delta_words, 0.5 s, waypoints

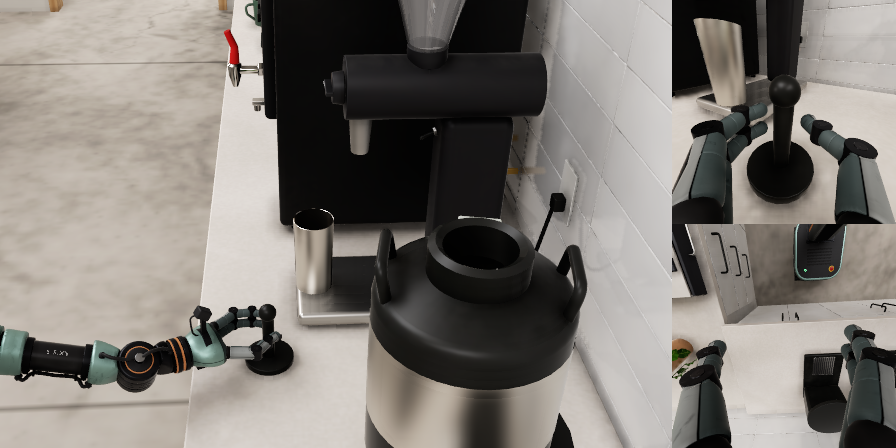R -298 600 165, 0 100 0, -7 0 100, 126, tips 0 -75 146, 12 74 147, -12 74 147. L -113 948 1100, 87 5 49, 49 0 -87, 36, tips 0 27 145, 12 -26 147, -12 -26 147. Camera 1024, 1 55 84, 100 -1 0

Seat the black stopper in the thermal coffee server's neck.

R right 0 L right 0 tipaway 0 close 16t500491500i500509500m500509500
